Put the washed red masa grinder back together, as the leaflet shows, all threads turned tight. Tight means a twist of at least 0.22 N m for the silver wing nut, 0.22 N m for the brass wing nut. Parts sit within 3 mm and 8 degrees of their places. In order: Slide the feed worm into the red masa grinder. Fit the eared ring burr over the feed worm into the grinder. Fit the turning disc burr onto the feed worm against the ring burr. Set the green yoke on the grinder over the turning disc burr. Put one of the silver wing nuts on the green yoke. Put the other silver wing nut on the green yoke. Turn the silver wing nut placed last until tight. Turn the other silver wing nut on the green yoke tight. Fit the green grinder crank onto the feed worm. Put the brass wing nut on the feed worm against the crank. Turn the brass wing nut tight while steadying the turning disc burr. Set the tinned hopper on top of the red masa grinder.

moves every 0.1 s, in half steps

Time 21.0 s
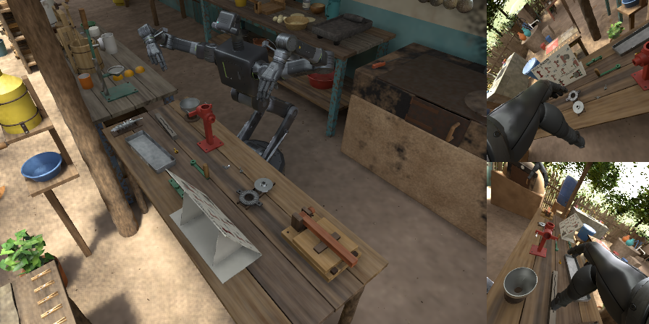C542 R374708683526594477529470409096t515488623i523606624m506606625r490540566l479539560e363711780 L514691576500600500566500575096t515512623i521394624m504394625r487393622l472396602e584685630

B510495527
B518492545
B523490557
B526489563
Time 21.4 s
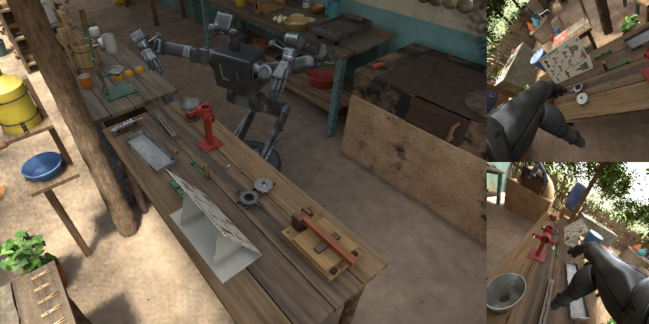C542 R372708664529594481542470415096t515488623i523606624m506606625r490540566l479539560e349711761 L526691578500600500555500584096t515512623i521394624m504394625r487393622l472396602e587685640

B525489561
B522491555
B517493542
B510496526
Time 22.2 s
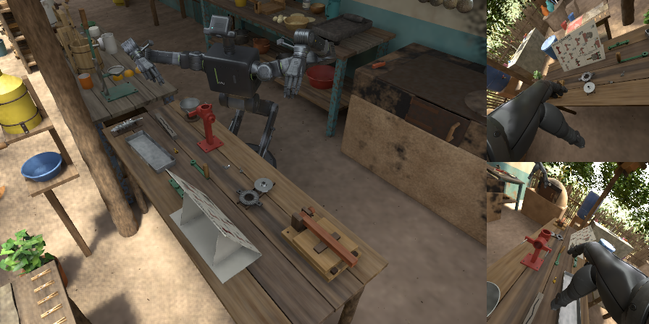C542 R373708642531594485555470422096t515488623i523606624m506606625r490540566l479539560e334711730 L539691581500600500541500591096t515512623i521394624m504394625r487393622l472396602e590685654

hold
hold
hold
hold
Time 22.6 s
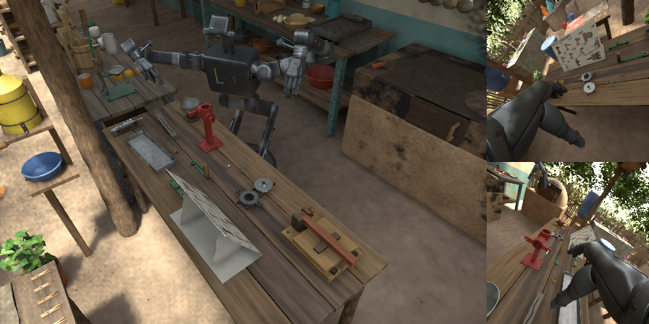C542 R373708641531594486555470422096t515488623i523606624m506606625r490540566l479539560e334711730 L539691581500600500541500591096t515512623i521394624m504394625r487393622l472396602e590685654

R484512503501500502500t500501500i500497501m500499500
R465526505503500505500t500506501i500490501m500493500
R442542507503500507500t500512501i500486501m500488500
R424554511505500511500t500514501i501488500m500488500
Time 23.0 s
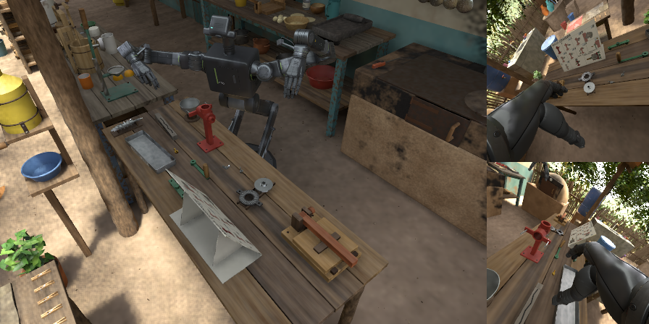C542 R364715643528595487556473422083t515497624i523593626m506597625r490540566l479539560e334713732 L539691581500600500541500591096t515512623i521394624m504394625r487393622l472396602e590685654

R411566513506500513500t500511500i501491500m500488500
R405572513506500513500t500508500i500496500m500495500
R401574515509500514500t500504500i500497500m500495500
R401574515509500514500t500504500m500498500
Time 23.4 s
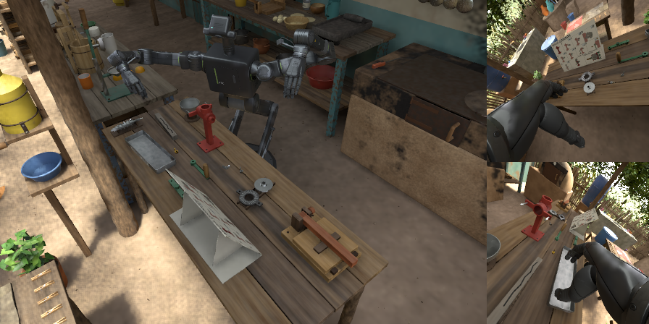C542 R343730646519598492558482421066t515507624i524587626m506588625r490540566l479539560e335715736 L539691581500600500541500591096t515512623i521394624m504394625r487393622l472396602e590685654

R402574512507500515500t500510500i500495500m500495500r500500498l500500498
R402574512507500515500t500502500i500499500m500499500r499500500l501500500
R403574514507500515500t500497500i500501500r500500501
R403574514507500515500t500495500l500500501
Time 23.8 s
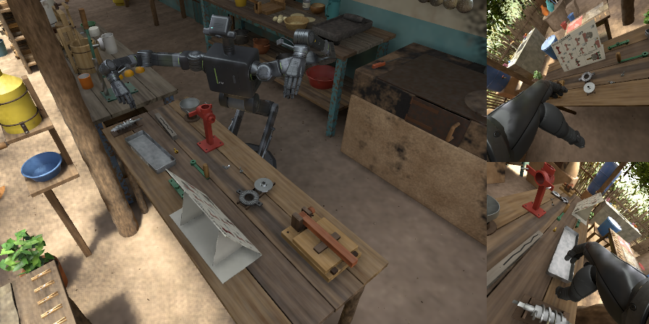C542 R322746648509600497559492420062t515509624i524585626m506586625r490540566l479539559e334717734 L539691581500600500541500591096t515512623i521394624m504394625r487393622l472396602e590685654

R402572512507500515500e495504474
R407572512507500515500
R423572509506500513500
R448572507504500509500
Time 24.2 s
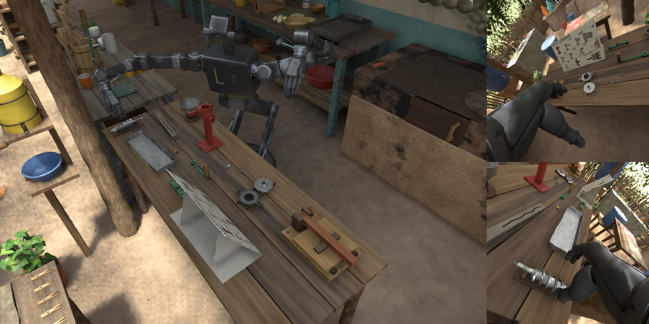C542 R304762651501600501560500420063t515508624i524586626m506587625r490540566l478539560e333719728 L539691581500600500541500591096t515512623i521394624m504394625r487393622l472396602e590685654

R473558504
R490542502
R500522500
R502508499
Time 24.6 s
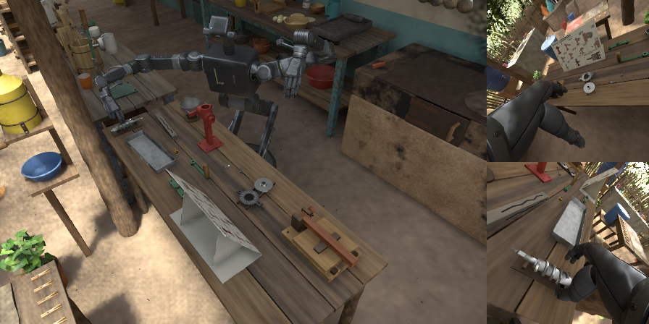C542 R301770651500600502560502420063t515508624i524586626m506587625r490540566l478539560e333721726 L539691581500600500541500591096t515512623i521394624m504394625r487393622l472396602e590685654

hold
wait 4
R503496501
hold
hold
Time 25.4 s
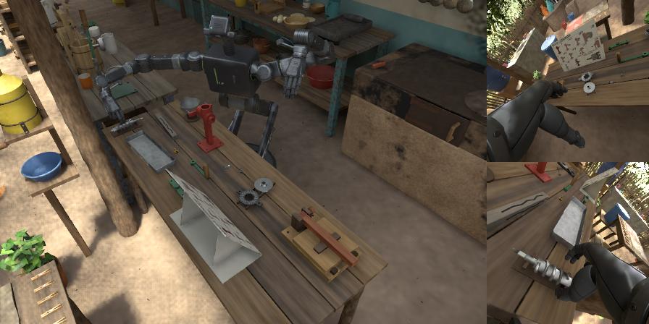C542 R302770651499600501560502420063t515508624i524586626m506587625r490540566l478539560e333721726 L539691581500600500541500591096t515512623i521394624m504394625r487393622l472396602e590685654

hold
R500512500494500496500
R502526499488498492500
R503536501488498492500
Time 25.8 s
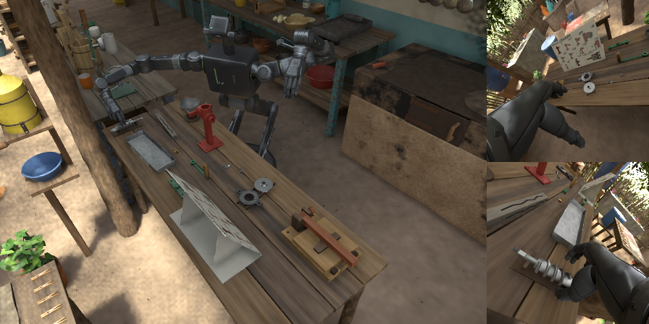C542 R302774651503600496560495420063t515508624i524586626m506587625r490540566l478539560e333722727 L539691581500600500541500591096t515512623i521394624m504394625r487393622l472396602e590685654

R502538499490500493500
R502536499494500496500
R500530500
R500516500
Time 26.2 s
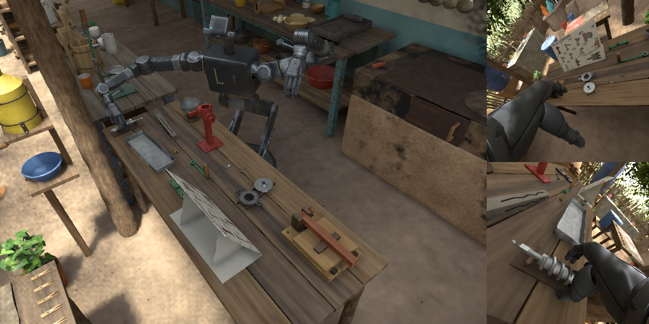C542 R302781651505600493560491421063t515508624i524586626m506587625r490540566l478539560e333725727 L539691581500600500541500591096t515512623i521394624m504394625r487393622l472396602e590685654

hold
hold
Rt500503500i500498500m501497500
Rt500505500i500496500m501495500
Rt500505500i500495500m500495500
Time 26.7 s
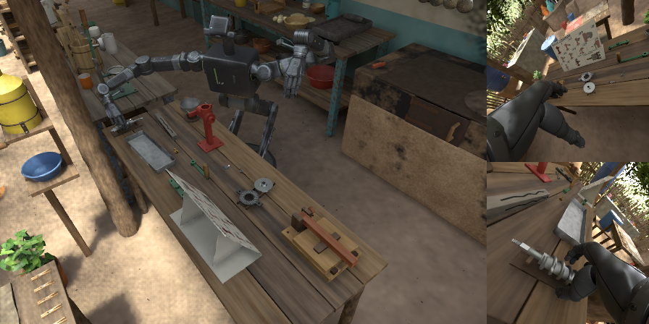C542 R302781651505600493560491421057t515511624i524583626m507583625r490540566l478539560e333725726 L539691581500600500541500591096t515512623i521394624m504394625r487393622l472396602e590685654

Rt500504500i500495500m500495500
Rt500504500i500495500m500495500
Rt500504500i500495500m500495500
Rt500504500i500495500m500495500
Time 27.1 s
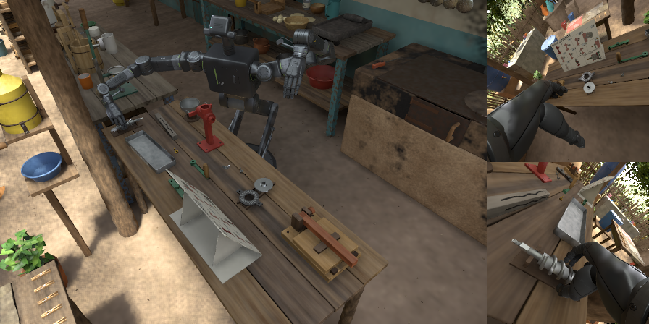C542 R302781651505600493560491421046t515516624i524577626m506577625r490540566l478539560e333725726 L539691581500600500541500591096t515512623i521394624m504394625r487393622l472396602e590685654

Rt500504500i500495500m500495500
Rt500504500i500494500m500495500
Rt500504500i500494500m500495500
Rt500504500i500494500m500495500
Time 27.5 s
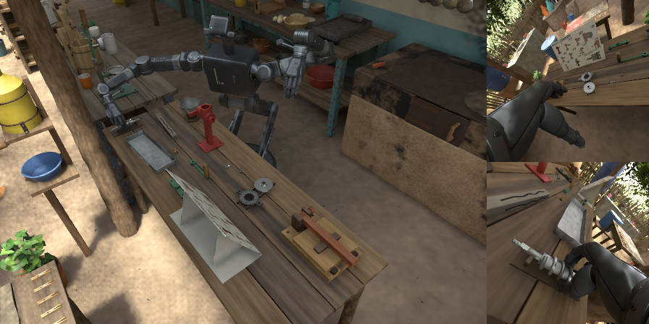C542 R302781651505600493560491421035t515520625i524570626m506570625r490540566l478539560e333725726 L539691581500600500541500591096t515512623i521394624m504394625r487393622l472396602e590685654

Rt500504500i500494500m500495500
Rt500505500i500499500m500495500
R501500502t500505500m500495500
R501500502t500505500m500500499
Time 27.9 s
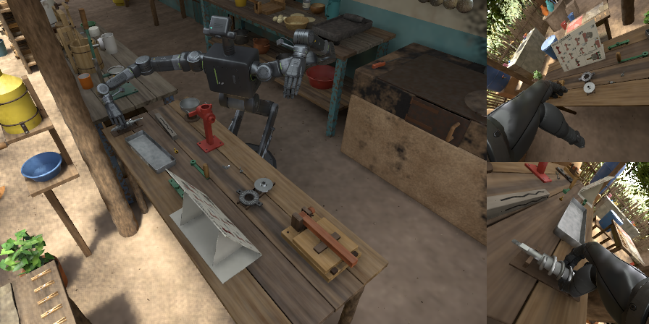C542 R302781650505600492560491421027t516525625i524569626m506566626r490540566l478539560e333725727 L539691581500600500541500591096t515512623i521394624m504394625r487393622l472396602e590685654

Rt499505500
Rt499506500m500501500
Rt500506499
Rt500506498i499495499m500498499
Rt501518494i498489497m500491496r500500498l500500498
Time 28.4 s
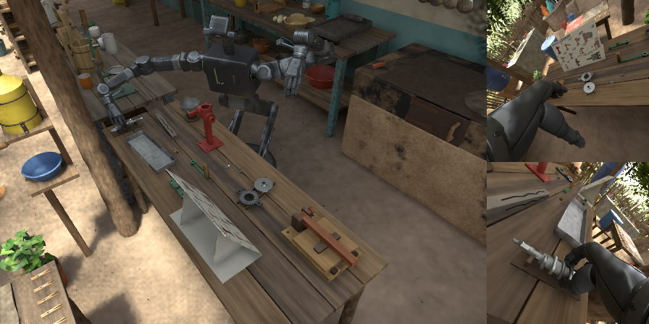C542 R302782651505600493560491421025t515529625i524569626m506568626r490540566l478539560e333725727 L539691581500600500541500591096t515512623i521394624m504394625r487393622l472396602e590685654

Rt503528489i498483495m499486494r500500497l501500497
Rt503532487i498483495m499485494
Rr500500497l501501497
Rr500500497
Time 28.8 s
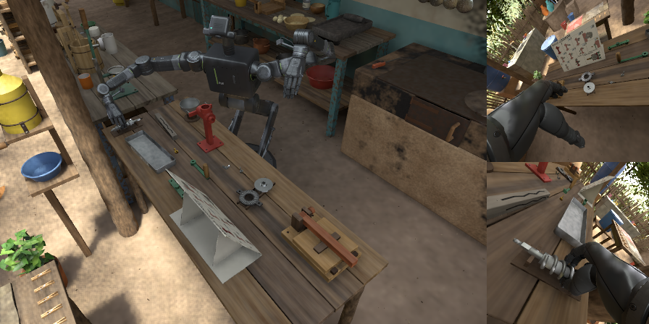C542 R302782651505600493560491421020t515531624i525566625m505566625r490540563l479540556e333725727 L539691581500600500541500591096t515512623i521394624m504394625r487393622l472396602e590685654

Rr500500497l500500498
Rt504530487m500485494r500500497l500500498
hold
Rr500501497l500501498
hold
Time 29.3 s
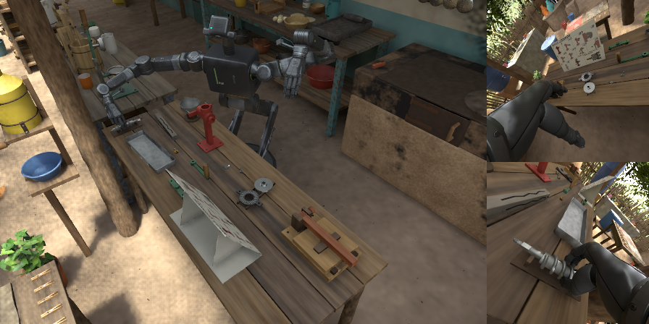C542 R302782651505600493560491421020t515531624i525566625m505566625r491540559l479540553e333725727 L539691581500600500541500591096t515512623i521394624m504394625r487393622l472396602e590685654

hold
R502494499t504529488i497484495r499501499l500501499
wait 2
Rr500501499l500500499
hold
R502484499
R502462499
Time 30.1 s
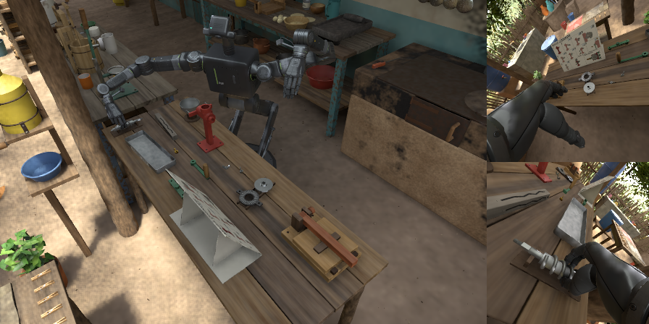C542 R302781651505600493561491421020t515531624i524566625m505566625r490542556l478542551e333725727 L538691581500600500541500591096t515512623i521394624m504394625r487393622l472396602e590685654

R502442499
R504430500
R517424499501506497500e501474517
R536424497503514497500
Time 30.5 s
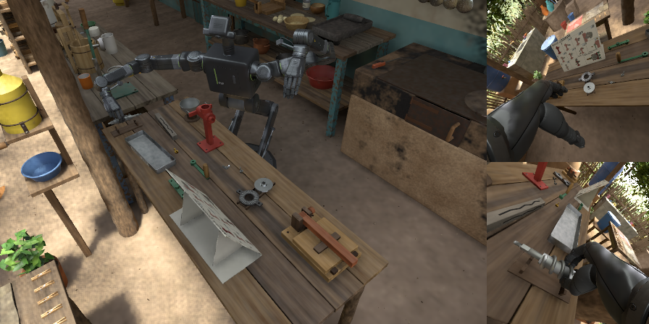C542 R303770650505600492560491421020t515531624i524566626m505566625r490542556l478542551e333721729 L538691581500600500541500591096t515512623i521394624m504394625r487393622l472396602e590685654

R555424494502524495500
R573426491502532495500
R581426489501536493500
R584426487503536492500
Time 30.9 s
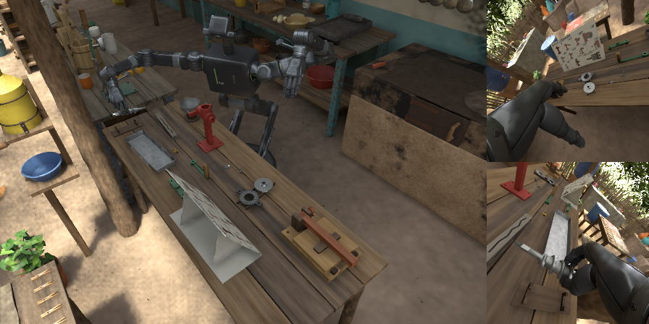C542 R317754649507600493541491409020t515531624i524566626m505566625r490542556l478542551e336718740 L539691581500600500541500591096t515512623i521394624m504394625r487393622l472396602e589685654

R585426489503536492500
R585426489503536492500
R584426487503536492500
R584426487504536489500
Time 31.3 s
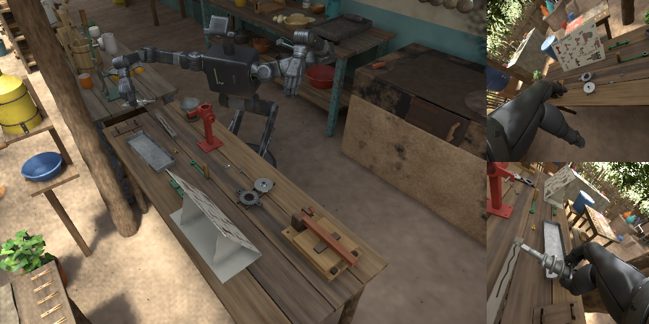C542 R335739646509599493516491402020t515531624i524566626m505566625r490542556l478542551e337716746 L539691581500600500541500591096t515512623i521394624m504394625r487393622l472396602e589685654

R584426487504536489500
R583428488505536491500
R584426487505536491500
R583426488505536491500
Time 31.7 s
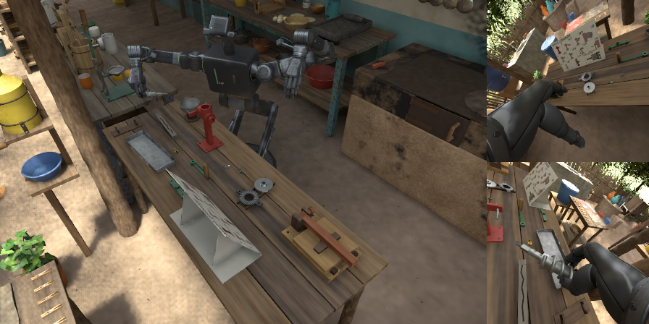C542 R350727644513599493493494400020t515531624i524566626m505566625r490542556l478542551e336714740 L539691581500600500541500591096t515512623i521394624m504394625r487393622l472396602e589685654

R580430487505536491500e483470431
R578432488505534491500e487460420
R568438490504530494500e492460422
R554452493504524494500e498466433
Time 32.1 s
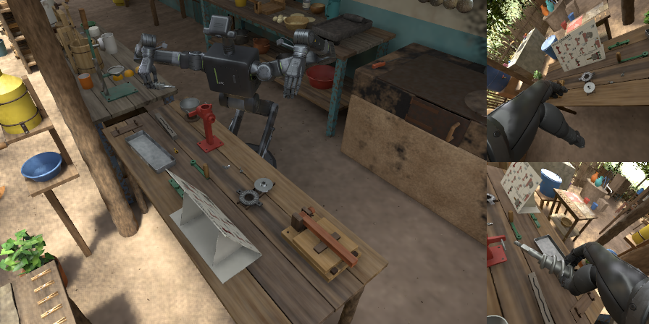C542 R369711642516598492466498406020t515531624i524566626m505566625r490542556l478542551e333707724 L539691581500600500541500591096t515512623i521394624m504394625r487393622l472396602e590685654

R533468496502514495500e504474461
R513486499501506497500
hold
hold
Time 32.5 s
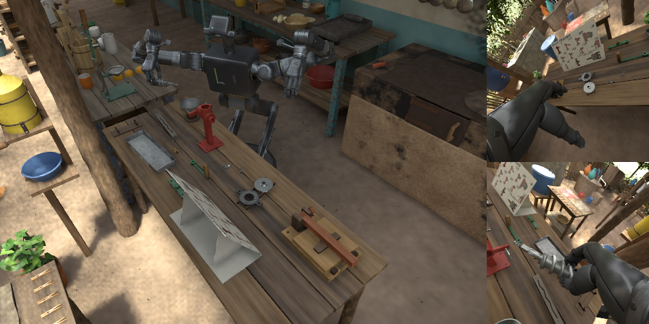C542 R373708641517598492459500409020t515531624i524566626m505566625r490542556l478542551e334704719 L539692581500600500541500591096t515512623i521394624m504394625r487393622l472396602e590685654

hold
hold
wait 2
R499498503t502529488i497483494r500501500
hold
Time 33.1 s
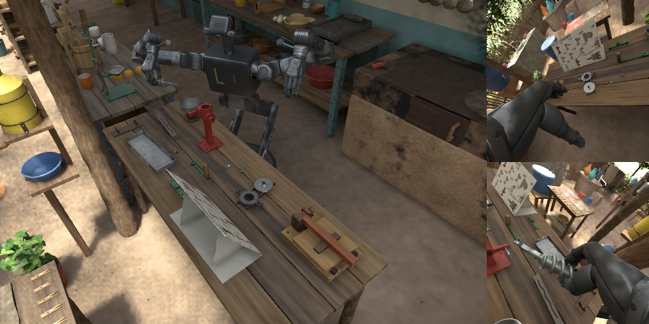C542 R373708641517598492459500409020t515531624i524566626m505566625r490543556l478542551e333704719 L539691581500600500541500591096t515512623i521394624m504394625r487393622l472396602e590685654

hold
hold
B499504495
B497516483
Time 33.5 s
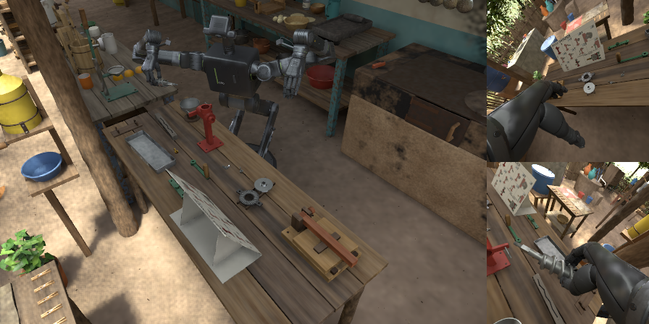C542 R373708642517598492458500409020t514531624i523566625m505566625r490543556l478542551e334704720 L538691580500600500542500591096t515512623i521394624m504394625r487393622l472396602e590685653

B495531467
B494542455
B493545453
B494539460
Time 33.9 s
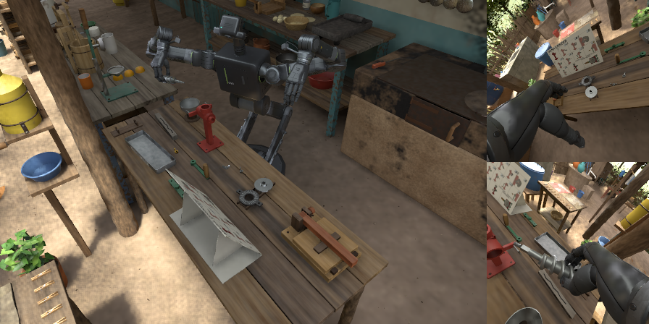C542 R385708650515598490447500415020t514531624i523566625m505566625r490543556l478542551e352704731 L540692566499600500553500585096t515512623i521394624m504394625r487393622l472396602e598686634

B496525474
B498511487
B496511486
B491524472
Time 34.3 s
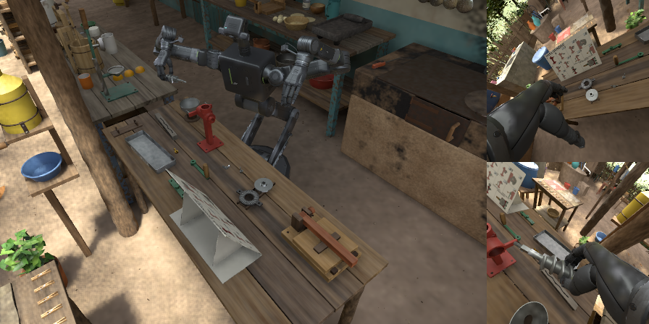C542 R386709653516598489443500418020t514531624i523566625m505566625r490543556l478542551e363705738 L537691563500600500557500582096t515512623i521394624m504394625r487393622l472396602e602684625

B487538457
B485544451
B486541455
B490529469
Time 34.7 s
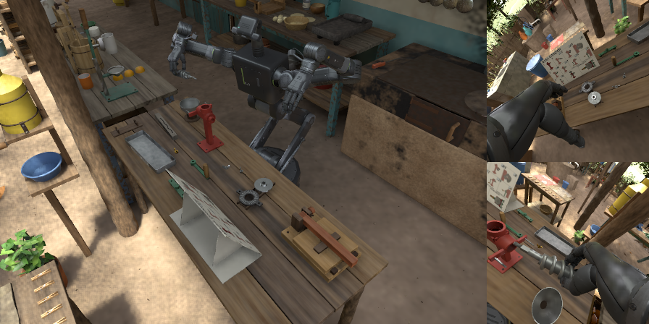C542 R403707663512598487432499427020t514531624i523566625m505566625r490543556l478542551e386704749 L539692551499600501569500573096t515512623i521394624m504394625r487393622l472396602e608686606

B495513485
B495509488
B489519476
B482533460
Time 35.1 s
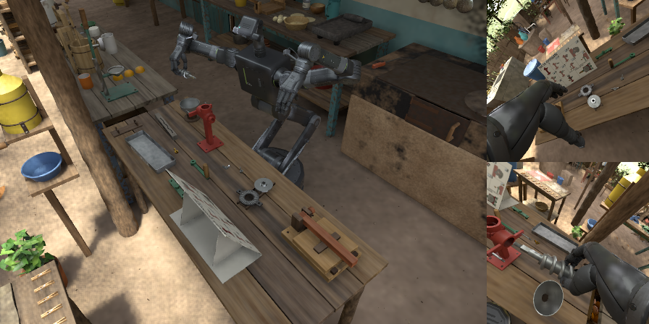C542 R403710670514598486427501432020t514531624i523566625m505566625r490543556l478542551e397705754 L532691549501600500573499568096t515512623i521394624m504394625r487393622l472396602e610685598

B478540452
B479539456
B484530466
B492514483
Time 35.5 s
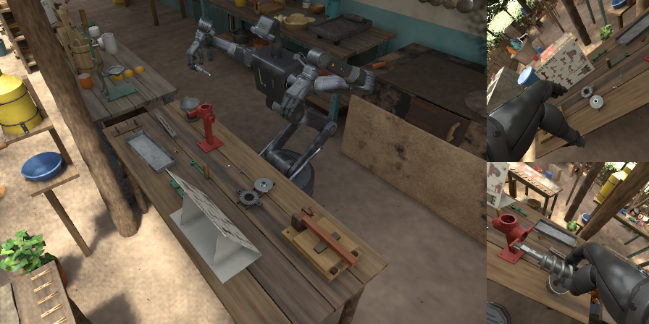C542 R423707676510598485419499441020t514531624i523566625m505566625r490543556l478542551e423704763 L537692541499600501581501559096t515512623i521394624m504394625r487393622l472396602e615685581

hold
hold
hold
hold
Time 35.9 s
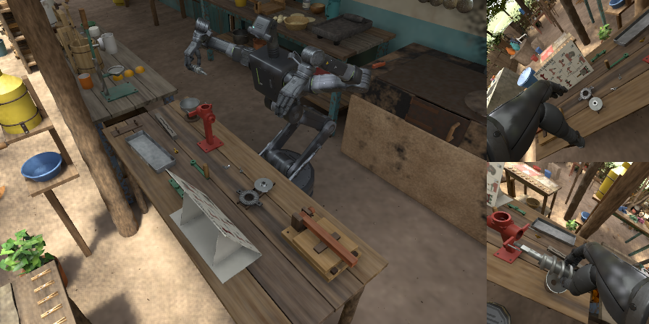C542 R419709678512598485419500441020t514531624i523566625m505566625r490543556l478542551e424704764 L532691543501600500581500559096t515512623i521394624m504394625r487393622l472396602e614685580

hold
hold
hold
hold
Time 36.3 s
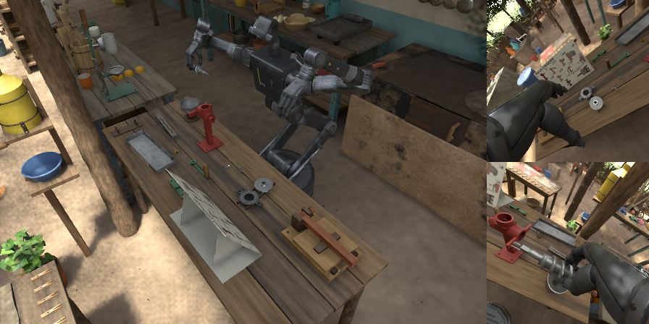C542 R420708677511598485419500441020t514531624i523566625m505566625r490543556l478542551e424704764 L534691542500600500581500559096t515512623i521394624m504394625r487393622l472396602e614685580

hold
Rt504528489m501484493
R498500496
R488514489
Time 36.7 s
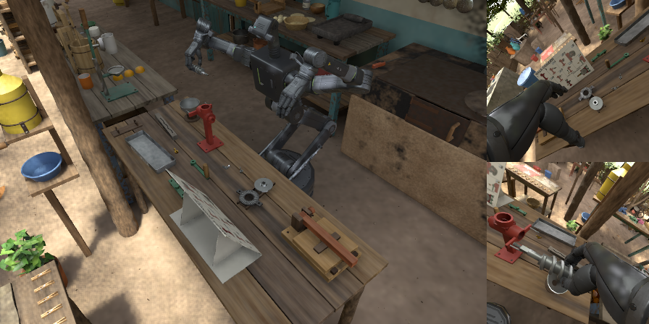C542 R420709676511598485419500441020t515531624i524566625m506566624r490543556l478542551e424704764 L534691542500600500581500559096t515512623i521394624m504394625r487393622l472396602e614685580

R476532478
R464550467
R459562458
R455568456
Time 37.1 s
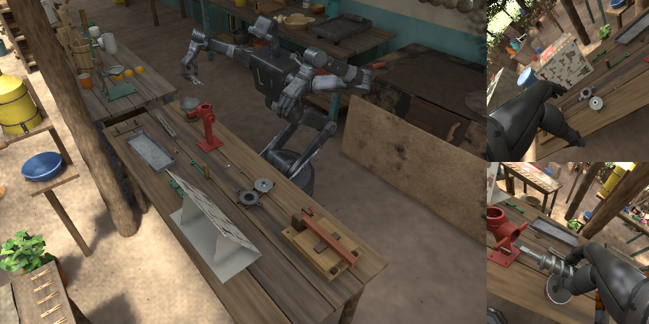C542 R412721669511598485420500441020t515531624i524566625m506565624r490543556l478542551e422708762 L534691542500600500581500559096t515512623i521394624m504394625r487393622l472396602e614685580

R454570455
R452568456
R459562454
R473554451e484512467
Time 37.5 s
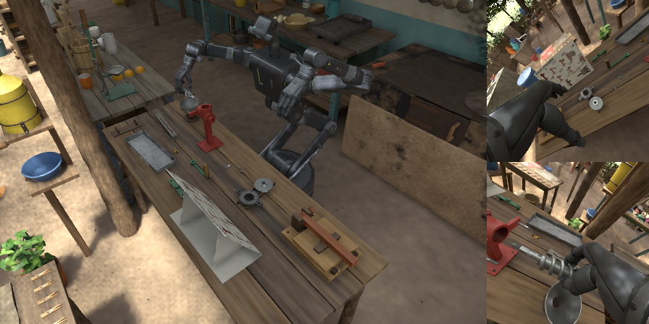C542 R403736658511598485420500441020t515531624i524566625m506565624r490543556l478542551e419714757 L534691542500600500581500559096t515512623i521394624m504394625r487393622l472396602e614685580

R490538451497500500500
R507516459
R514502470t503529488m500486494
R510494485
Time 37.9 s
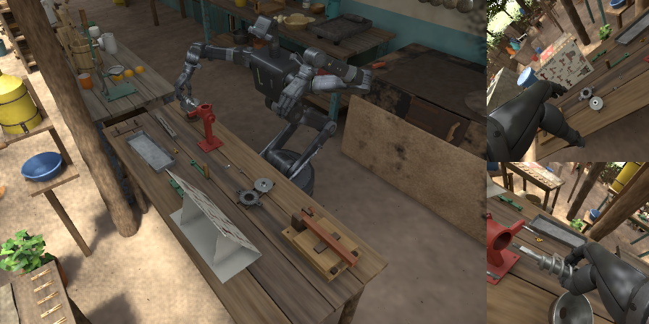C542 R404740650511598485420500440020t515531624i524566625m506565624r490543556l478542551e416715750 L534691542500600500581500559096t515512623i521394624m504394625r487393622l472396602e614685580

R505494496
hold
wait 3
R502492504
hold
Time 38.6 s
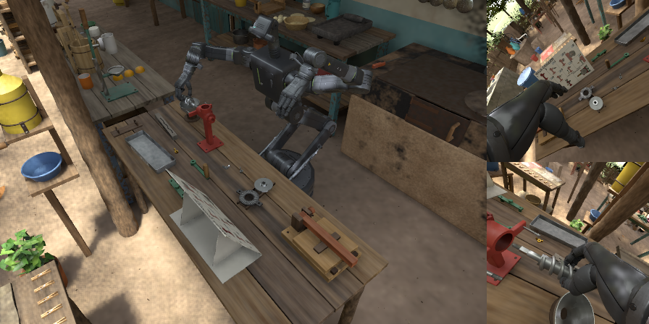C542 R404740650511598485420500441020t514531624i524566625m506566624r490543556l478542551e416715749 L534691542500600500581500559096t515512623i521394624m504394625r487393622l472396602e614685580

hold
hold
R509496491507502497500
R518496478514502498500
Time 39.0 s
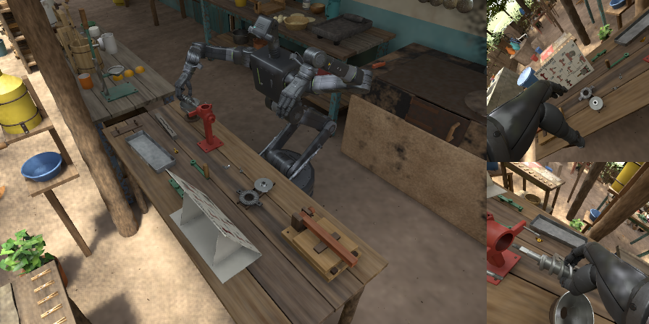C542 R405740650511598485419500441020t514531624i524566625m506566624r490543556l478542551e416714748 L534691542500600500581500559096t515512623i521394624m504394625r487393622l472396602e614685580

R528494464511500498500
R534494456
R536494452
R538494453
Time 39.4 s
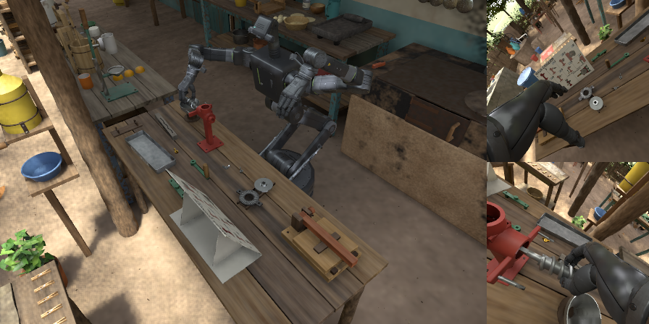C542 R412740641512599492419505441020t514531624i524566625m506566624r490543556l478542551e413713736 L534692542500600500581500559096t515512623i521394624m504394625r487393622l472396602e614685580

R535494458
R527496465t504529488e497488456
R520496475
R513494485
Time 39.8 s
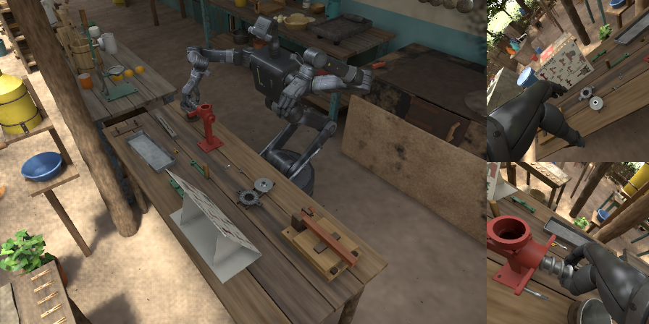C542 R418740633512599492419505441020t515531624i524566625m506565624r490543556l478542551e412711726 L534692542500600500581500559096t515512623i521394624m504394625r487393622l472396602e614685580

R508494496
hold
R500494503
hold
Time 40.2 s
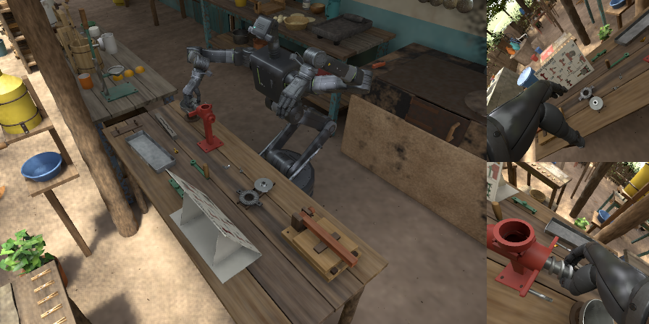C542 R418740632512599492419505441020t515531624i524566625m506565624r490543556l478542551e412711725 L534691542500600500581500559096t515512623i521394624m504394625r487393622l472396602e614685580

R502494501
R509494491
R516494482
R519494477
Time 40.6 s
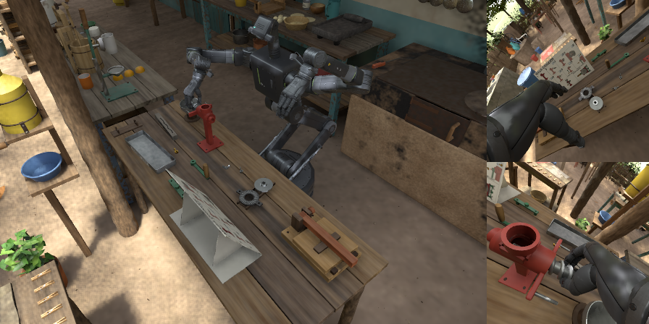C542 R421740629512599492419505441020t515531624i524566625m506565624r490543556l478542551e412711723 L534692542500600500581500559096t515512623i521394624m504394625r487393622l472396602e614685580

R521496478
R517496483
R514494488
hold
